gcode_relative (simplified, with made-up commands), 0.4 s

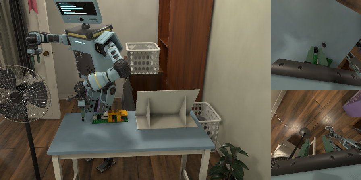R 350 -331 313, 0 0 -100, -97 -25 0, 41. L 364 365 72, 1 0 -100, -55 -83 0, 15. Base. Camera 1109 1607 828, -66 -65 -38, -70 71 0

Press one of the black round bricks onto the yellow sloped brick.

T2 G91 G1 X-77.8 Y34.4 Z18.0 A-0.2 B0.2 C-1.3 S0.0
